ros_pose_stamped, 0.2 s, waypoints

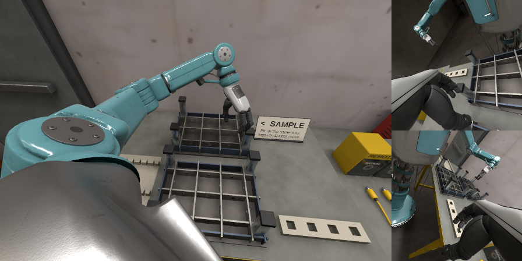R 458 -314 225, 0 0 -100, 0 100 0, 52, tips 15 13 124, 21 80 125, 4 80 125. L 465 313 226, 0 0 -100, 0 100 0, 52, tips 15 -13 124, 21 -80 126, 4 -80 126. Base. Head 51 44. Camera 92 64 610, 45 56 -70, 78 -63 0
right_pose: {position: {x: 0.4579, y: -0.3136, z: 0.2253}, orientation: {x: -0.001, y: 1.000, z: 0.000, w: 0.000}}
right_gripper: {position: 0.0518}
right_thumb: {thumb_x: 0.0153, thumb_y: 0.0133, thumb_z: 0.1243}
right_index: {index_x: 0.0211, index_y: 0.0804, index_z: 0.1255}
right_middle: {middle_x: 0.0038, middle_y: 0.0799, middle_z: 0.1254}
left_pose: {position: {x: 0.4648, y: 0.3132, z: 0.2264}, orientation: {x: 0.002, y: 1.000, z: 0.001, w: 0.002}}
left_gripper: {position: 0.0523}
left_thumb: {thumb_x: 0.0146, thumb_y: -0.0130, thumb_z: 0.1243}
left_index: {index_x: 0.0215, index_y: -0.0805, index_z: 0.1257}
left_middle: {middle_x: 0.0035, middle_y: -0.0801, middle_z: 0.1257}
base: {forward: 0.0000, left: 0.0000, turn_left: 0.000}
head: {pan: 0.889, tilt: 0.769}

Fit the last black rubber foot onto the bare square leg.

finished: true
